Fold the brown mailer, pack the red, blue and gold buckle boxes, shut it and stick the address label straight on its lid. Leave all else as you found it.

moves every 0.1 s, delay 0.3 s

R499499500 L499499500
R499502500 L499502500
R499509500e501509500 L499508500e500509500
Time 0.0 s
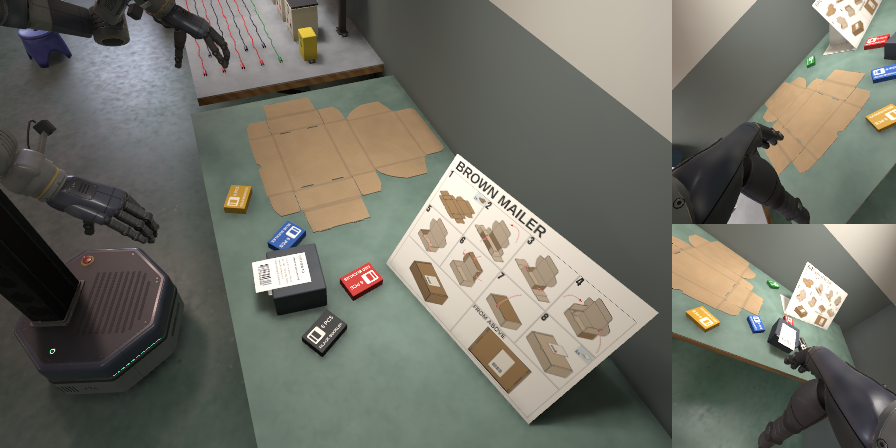C550 R401655377500600500600500505096t515488623i521606624m504606625r487607622l472604602e328656344 L416645504500600500400500495096t515512623i521394624m504394625r487393622l472396602e344641546

R499517500e501517500 L499516500e501517500
R499522500e499522501 L499523500e499522499
R499523500e498522502 L499523500e498523499
R499521500e499521501 L499521500e499521500
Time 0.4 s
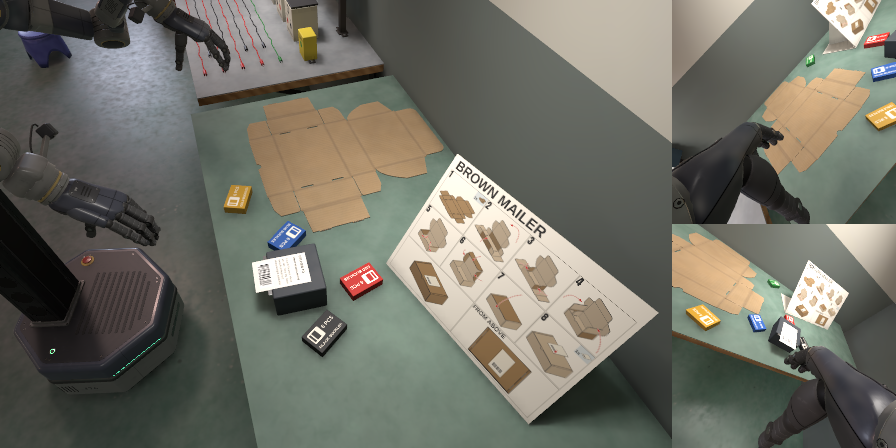C550 R401660377500600500600500505096t515488623i521606624m504606625r487607622l472604602e327661344 L416649504500600500400500495096t515512623i521394624m504394625r487393622l472396602e344645546

R499518500e501519500 L499519500e500519500
R499518500e501519500 L499518500e501519500
R499518501e502519499 L499518500e501519500
R499514501e505516497 L499514500e503516500
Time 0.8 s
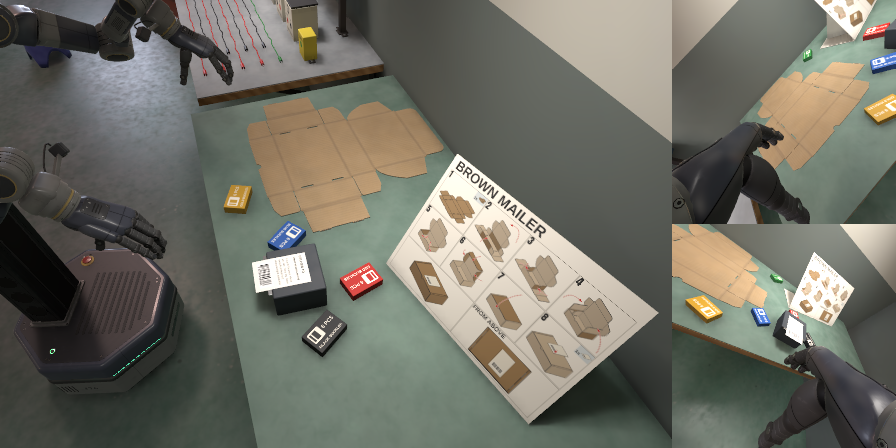C550 R401669377500600500600500505096t515488623i521606624m504606625r487607622l472604602e326670345 L416659504500600500400500495096t515512623i521394624m504394625r487393622l472396602e343654546

R499506500e505508497 Le503509500
hold
hold
hold
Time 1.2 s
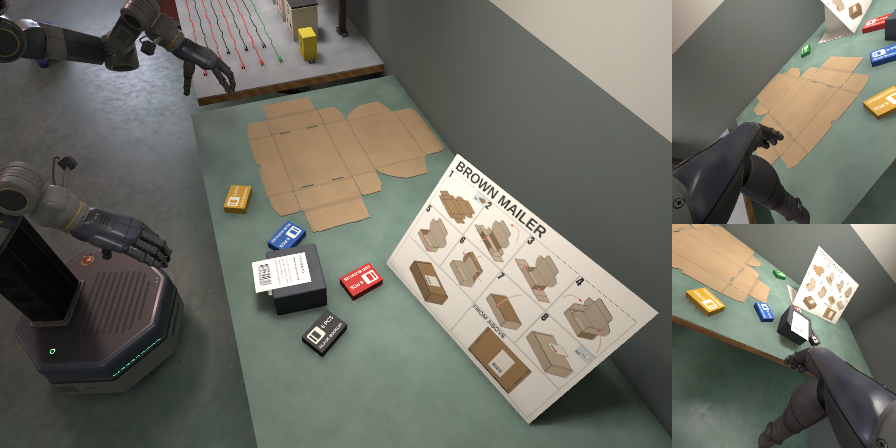C550 R402675377500600500600500505096t515488623i521606624m504606625r487607622l472604602e328677344 L416665504500600500400500495096t515512623i521394624m504394625r487393622l472396602e344661546

hold
hold
B507500508
B519500524
B531501540
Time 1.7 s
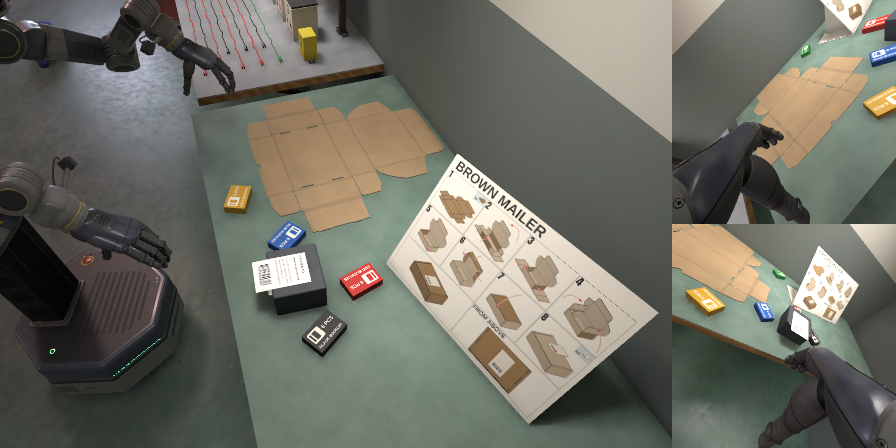C550 R401675377500600500600500505096t515488623i521606624m504606625r487607622l472604602e328676344 L416665504500600500400500495096t515512623i521394624m504394625r487393622l472396602e344661546

L504503502 B541501552
B546501557
B545501557
B539502550
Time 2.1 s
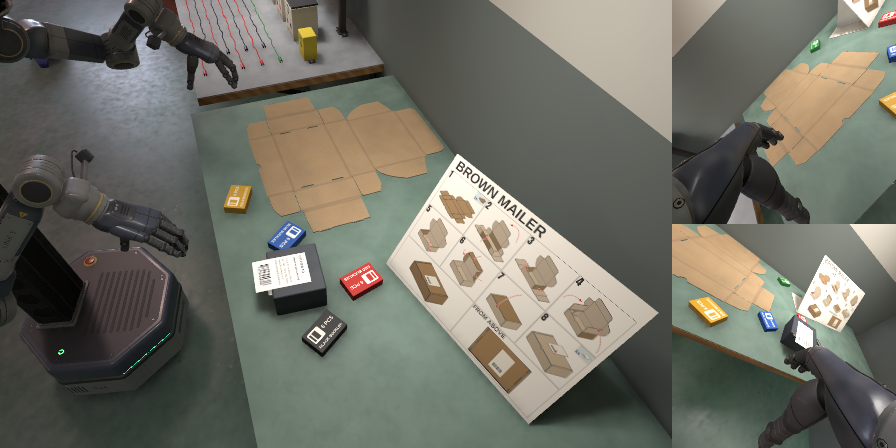C550 R416675388500600500599500514096t515488623i521606624m504606625r487607622l472604602e351677351 L419665516500600500401500486096t515512623i521394624m504394625r487393622l472396602e345661553

B529501538
B517501522
hold
hold
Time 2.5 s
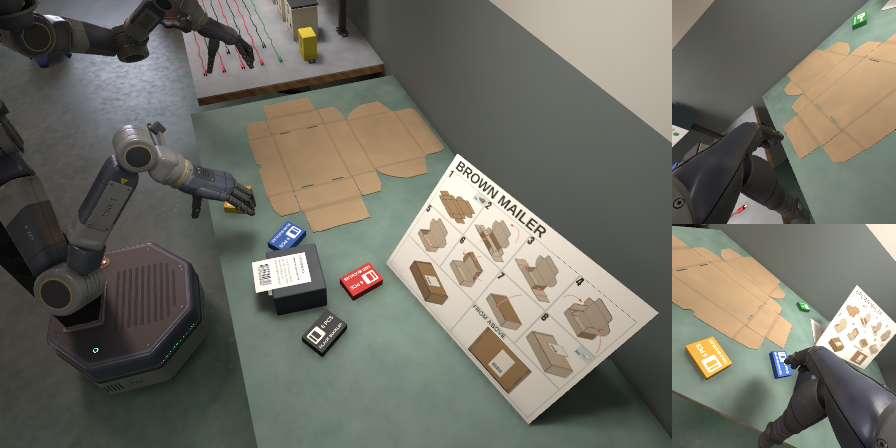C550 R444676414499600500595501530096t515488623i521606624m504606625r487607622l472604602e382676364 L425666540499600500405499470096t515512623i521394624m504394625r487393622l472396602e345661563

hold
hold
hold
hold
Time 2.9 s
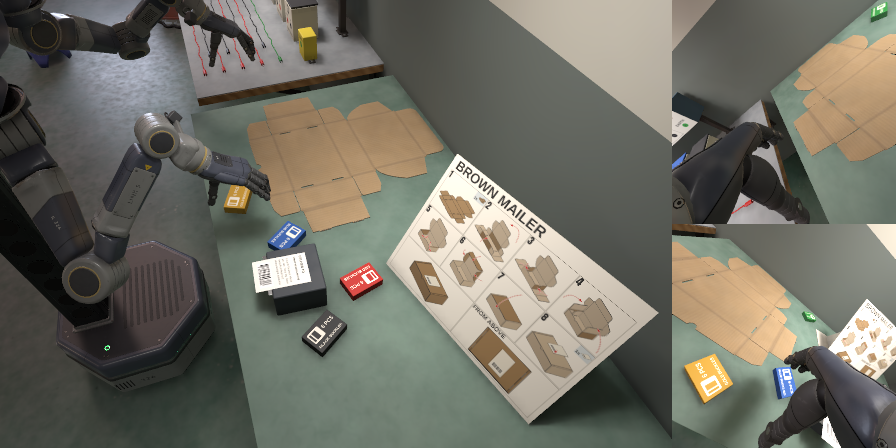C550 R445675417500600500595500532096t515488623i521606624m504606625r487607622l472604602e384677365 L424665544500600500405500468096t515512623i521394624m504394625r487393622l472396602e345661564

R499499500
hold
hold
hold
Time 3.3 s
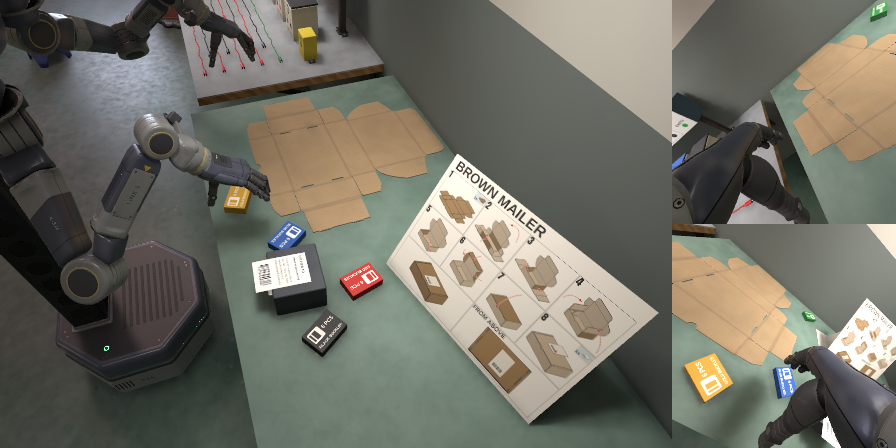C550 R446676418500600500595500532096t515488623i521606624m504606625r487607622l472604602e384676365 L425665544500600500405500468096t515512623i521394624m504394625r487393622l472396602e345661564

L500500500
L504498502500500499500
L510495505500499498500e507500497
L518493508500498497500e513500493
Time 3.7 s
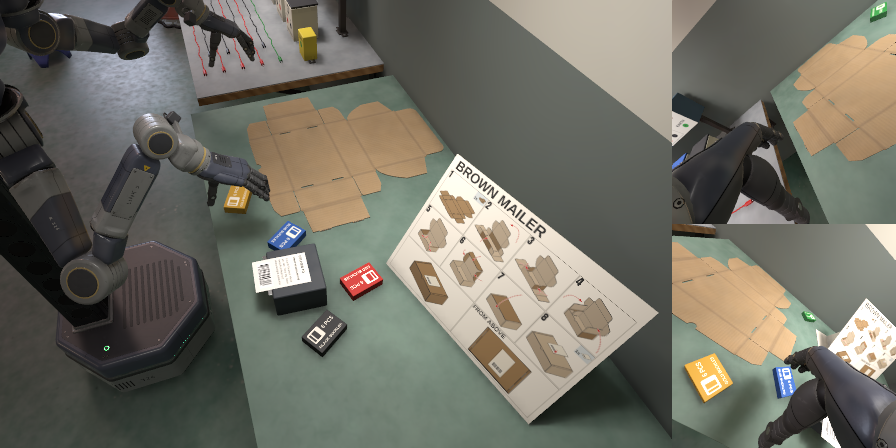C550 R446675418500600500595500532096t515488623i521606624m504606625r487607622l472604602e384676365 L425665544500600500405500468096t515512623i521394624m504394625r487393622l472396602e345661564

L525492512500497496500e517500490
L531492515500496495500e519500488
L535493516499496495500e523499485
L537495516499496496500e525499482
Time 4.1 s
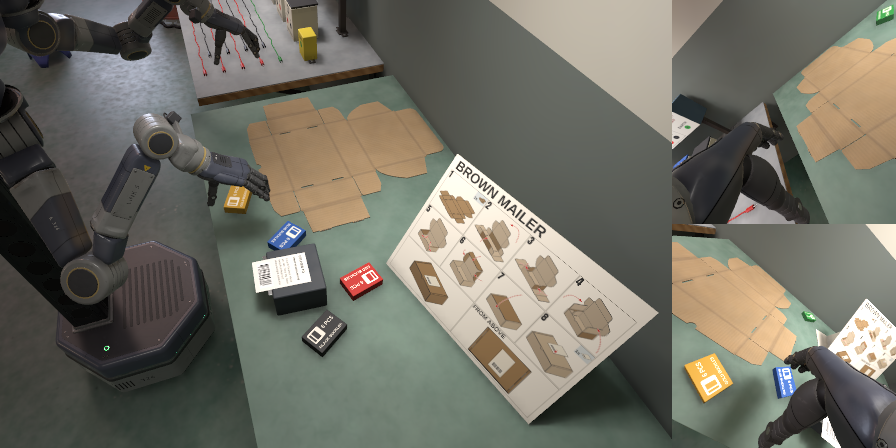C550 R446675418500600500595500532096t515488623i521606624m504606625r487607622l472604602e384676365 L431663547503600500406503466096t515512623i521394624m504394625r487393622l472396602e350661562

L538500515500496497500e527499478
L538507513500497498500e527500475
L536514508499498500500e526500473
L533521502499499502500e525499471
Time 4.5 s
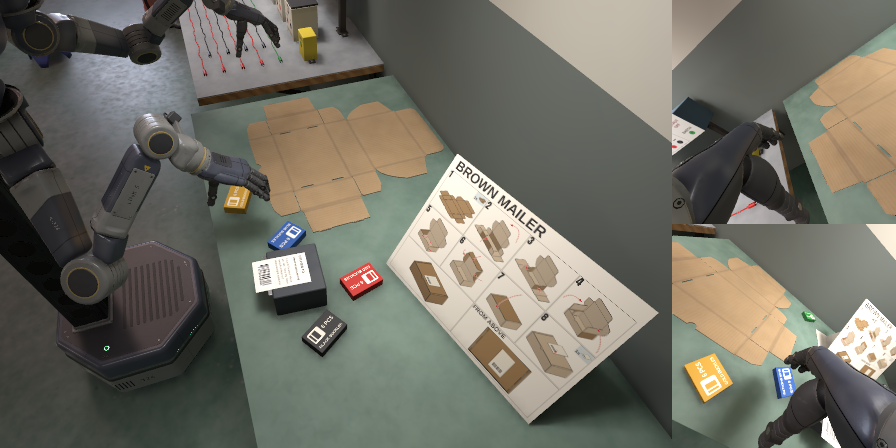C550 R446675418500600500595500532096t515488623i521606624m504606625r487607622l472604602e384676365 L448661554509600498409507460096t515512623i521394624m504394625r487393622l472396602e361660554

L529527496500500504500e522499470
L525532490500502505500e519499470
L520535485500503505500e516500471
L515534481501504506500e513499473
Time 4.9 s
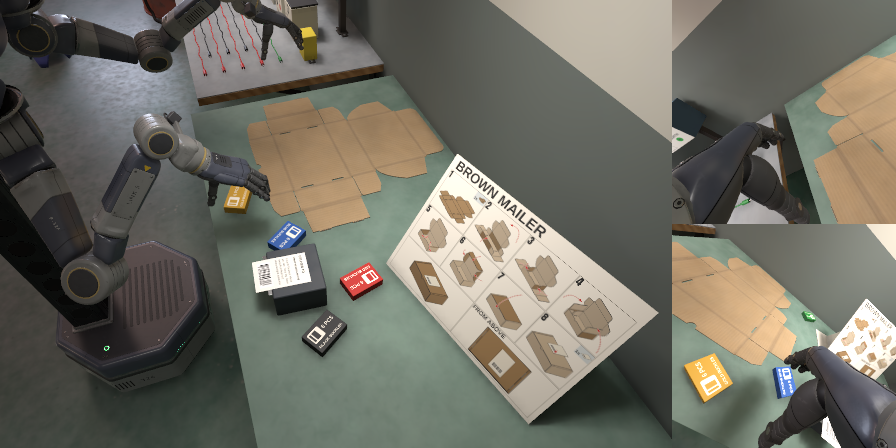C550 R446675418500600500595500532096t515488623i521606624m504606625r487607622l472604602e384677365 L464668556506600497409504458096t515512623i521394624m504394625r487393622l472396602e372659542

L511531480501505506500e511498477
L507526482500504504500e508499482
L503519485500503503500e505500487
L501511491500502502500e503499492
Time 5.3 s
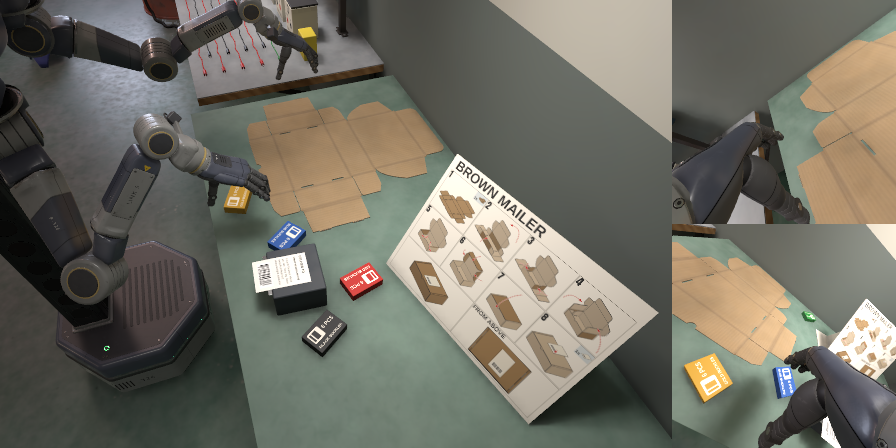C550 R446675418500600500595500532096t515488623i521606624m504606625r487607622l472604602e384677365 L472683549496600497407495463096t515512623i521394624m504394625r487393622l472396602e378659530

L500504497
L499500499
hold
hold
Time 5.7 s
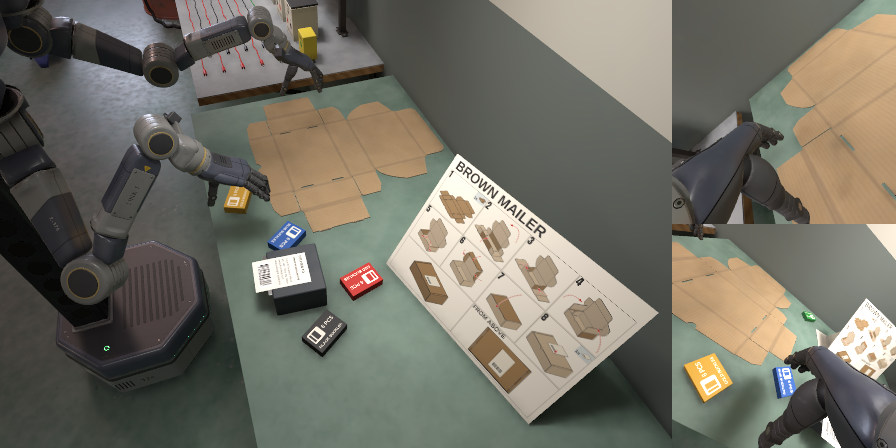C550 R446675417500600500595500532096t515488623i521606624m504606625r487607622l472604602e384677365 L474691544492600497406491467096t515512623i521394624m504394625r487393622l472396602e379659526

hold
hold
L498499501
L497499501
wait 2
L499499500
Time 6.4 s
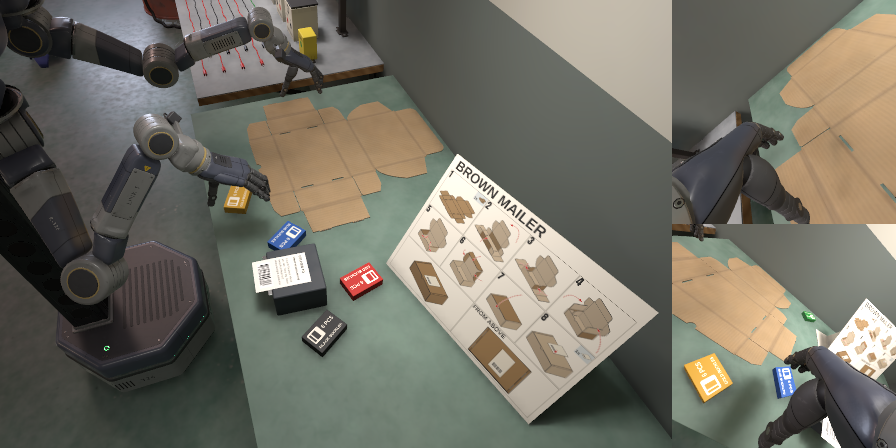C550 R446675418500600500595500532096t515488623i521606624m504606625r487607622l472604602e384677365 L474691544492600497406491467096t515512623i521394624m504394625r487393622l472396602e379660526

R499499501
R500499504500501499500
R502499509501502498500e505505511
R504498514502502498500e506509519
R504499518502504498500e507511524
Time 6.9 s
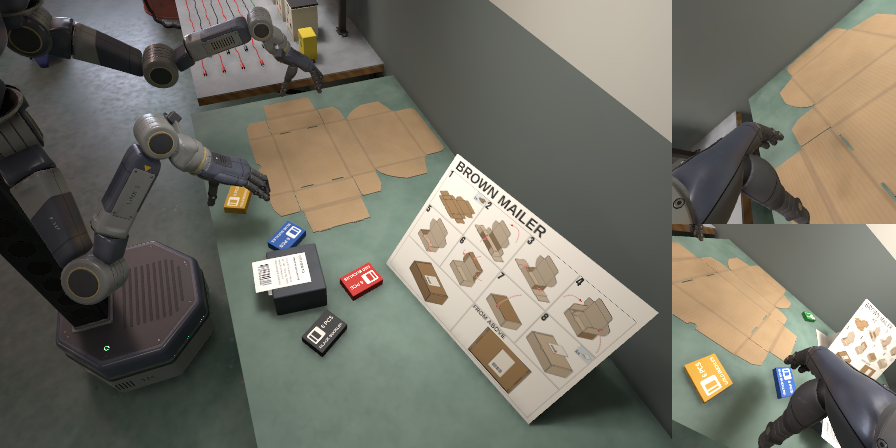C550 R446675418500600500595500531096t515488623i521606624m504606625r487607622l472604602e384676366 L474691544492600497406491467096t515512623i521394624m504394625r487393622l472396602e379659526

R504500520502505497500e506512528
R503502523503506497500e504514532
R500504524503507498500e501515535
R497507524502508500500e497515536
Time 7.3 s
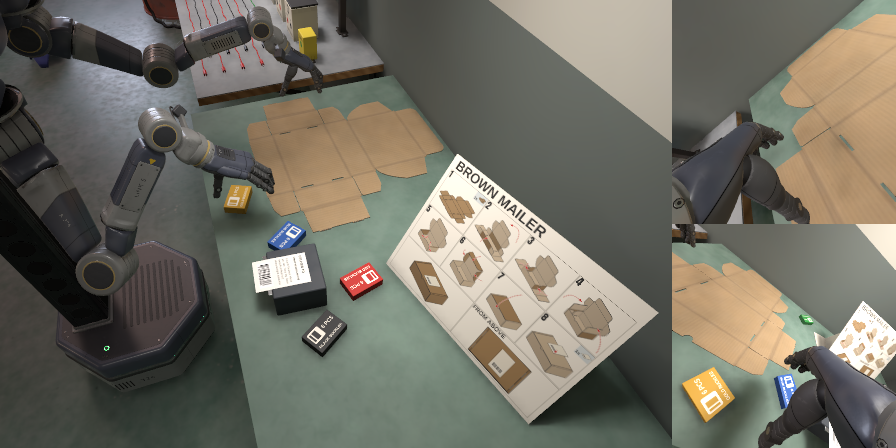C550 R449675426504600503596496526096t515488623i521606624m504606625r487607622l472604602e387681376 L474691544492600497406491467096t515512623i521394624m504394625r487393622l472396602e379659526

R495510523502509501500e493514536
R492513521501509501500e489514534
R489515517500509501500e486513530
R487515514499509502500e484511526
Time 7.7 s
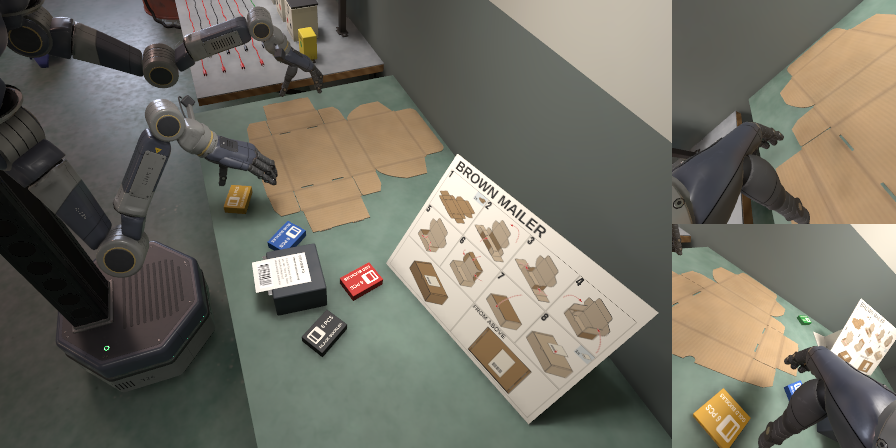C550 R448678436505600507599494514096t515488623i521606624m504606625r487607622l472604602e386688392 L474691544492600497406491467096t515512623i521394624m504394625r487393622l472396602e379659526

R486516511498508502500e483509523
R485516507497507502500e483508518
R486514504497507502500e485506513
R488511503497505502500e488504510
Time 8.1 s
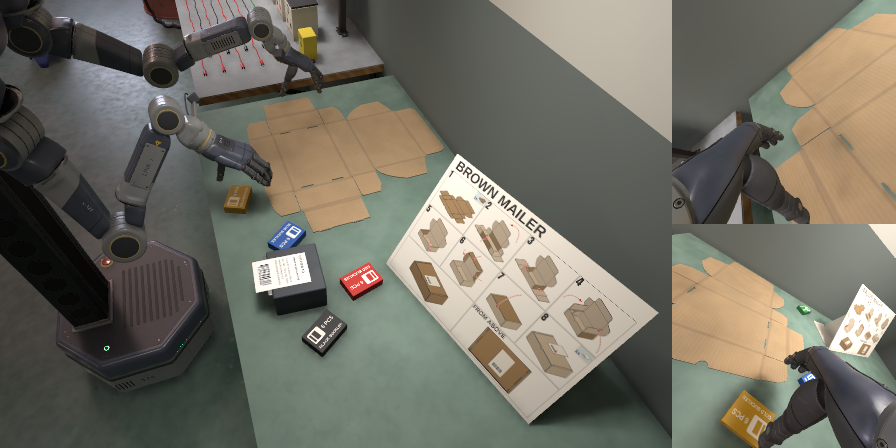C550 R443686443503600505600497500096t515488623i521606624m504606625r487607622l472604602e378693404 L474691544492600497406491467096t515512623i521394624m504394625r487393622l472396602e379660526

R491508502498504501500e491502507
R494505500499502501500e495501503
Re498500501
hold
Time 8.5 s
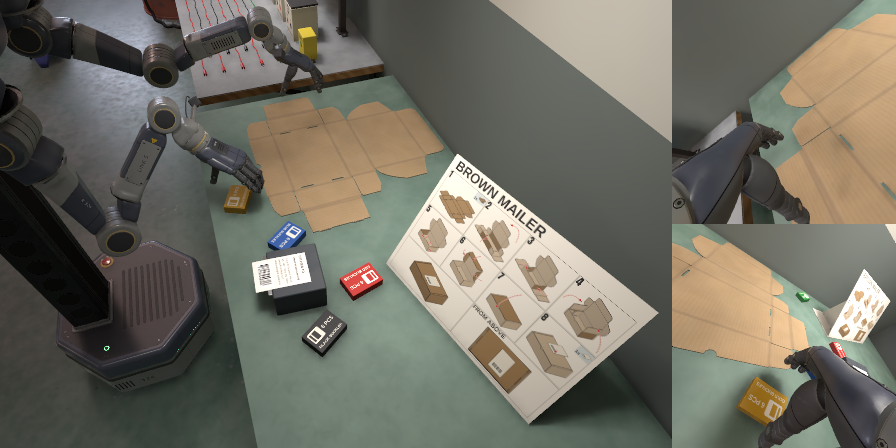C550 R438691444500600501600500492096t515488623i521606624m504606625r487607622l472604602e372695408 L474691544492600497406491467096t515512623i521394624m504394625r487393622l472396602e379659526

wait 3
R499499500
hold
hold
R498502500500501499500t500505501i500495501m500494500r500494500l500496502
R498506500t500512501i500488501m500488500r500488500l500491505
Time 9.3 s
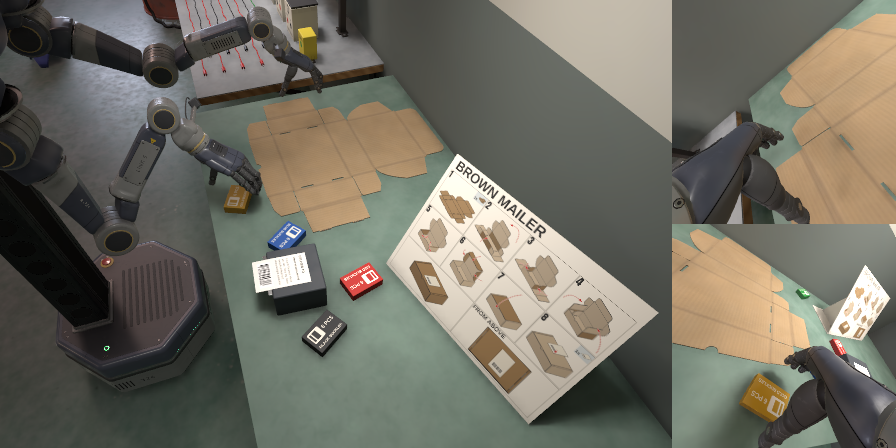C550 R438692444500600500600500492096t515488623i521606624m504606625r487607622l472604602e372695408 L474691544492600497406491467096t515512623i521394624m504394625r487393622l472396602e379659526

R499508500t500512501i500487501m500488500r500488500
R499510500t500512500i500489500m500488500r500488500l501494503
R499514500t500504500i500499500m500499500r500494500l501495502
R499519500t500509500i500497500m500498500r500496500l501495502
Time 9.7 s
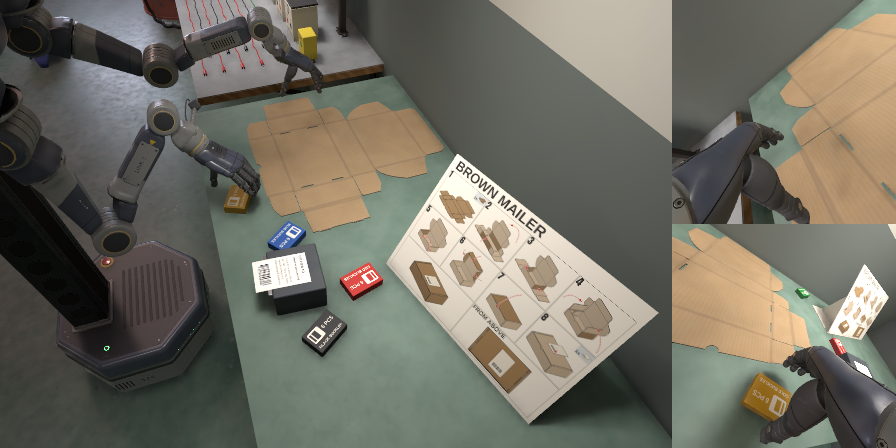C550 R437694444500600500600500491081t515498624i521594626m504596625r488596622l472597606e369696408 L474691544492600497406491467096t515512623i521394624m504394625r487393622l472396602e379659526

R499519500t500502500i500500499
R499516499t500506500i500496500m500497500l500498501
R499509499t500499500i500498500m500497500r500499500
Rm500497500
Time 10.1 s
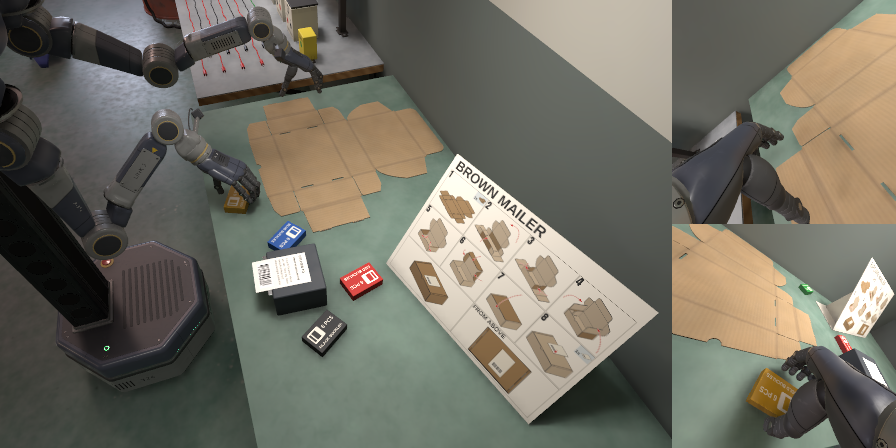C550 R437701444500600500600500491068t515507624i521589625m504592625r488589622l473591609e363698407 L474691544492600497406491467096t515512623i521394624m504394625r487393622l472396602e379659526

hold
Rt500504500i500496500m500496500r500496500l500496500
Rt500511500i500488500m500488500r500488500l500489500
Rt500511500m500488500r500488500l500489500
Rt500504500i500498500m500499500r500495500l500496500
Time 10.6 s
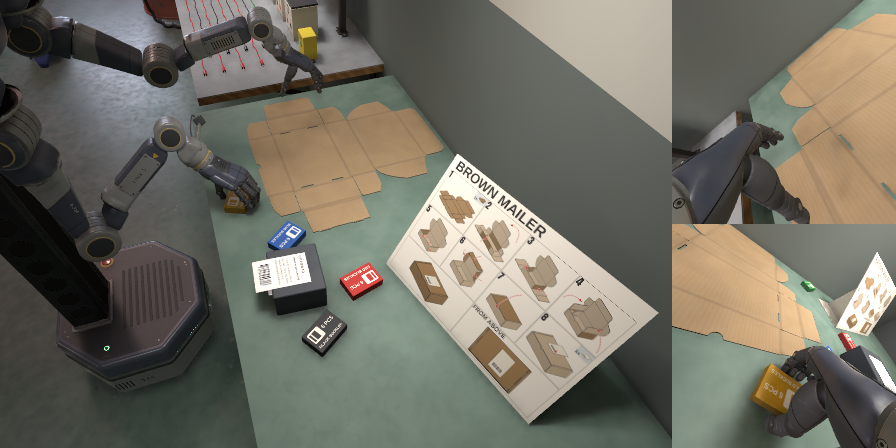C550 R437704444500600500600500491066t515507624i521588625m504588625r488588622l473590609e361698406 L474691544492600497406491467096t515512623i521394624m504394625r487393622l472396602e379659526

Rt500508499i500499499m500502499
Rt500513498i500497499m500501499r500499500l500501500
R500497499i500495500
R501485491499499500500t500512499i500491500m500495500l500496500
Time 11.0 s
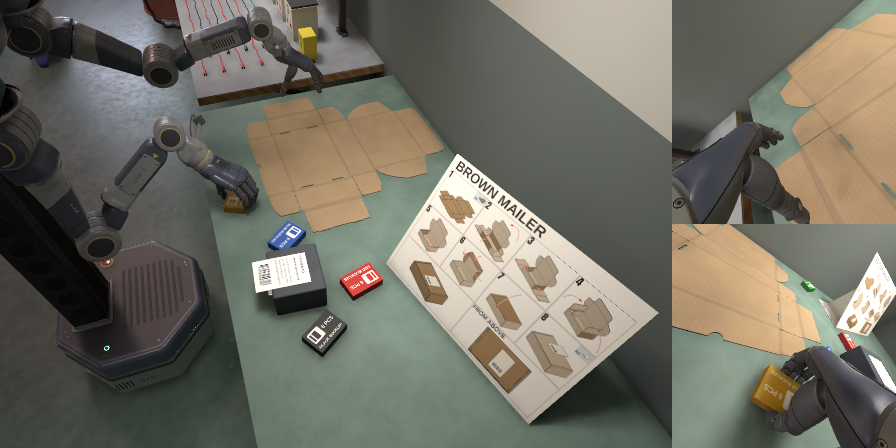C550 R437704444500600500600500491053t515512625i521580626m504581626r488579622l473580609e361698406 L474691544492600497406491467096t515512623i521394624m504394625r487393622l472396602e379659526

R502474481499497500500
R504480468500494500500r500497499
R505493457500492500500t499513498
R505499452500491500500
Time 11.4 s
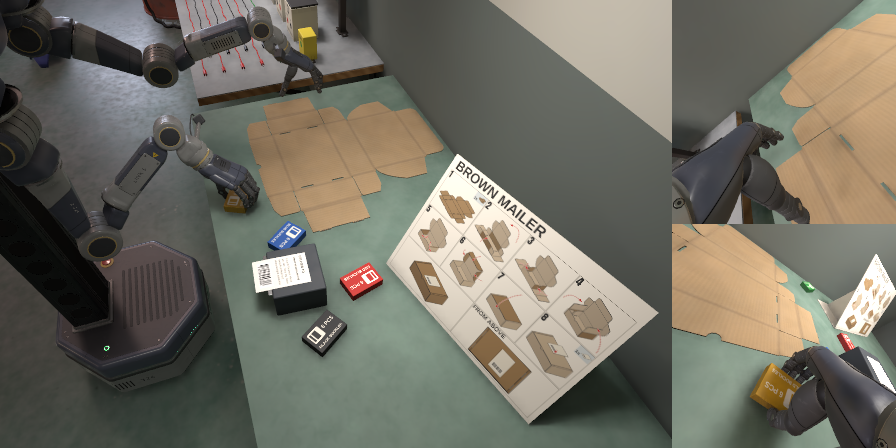C550 R438700441500600499600500492050t516515624i521580626m504581625r487580622l473578609e364697406 L474691544492600497406491467096t515512623i521394624m504394625r487393622l472396602e379659526

R506499452500491500500
R506499453500491500500
R506500454500492500500
R506505457500492499500
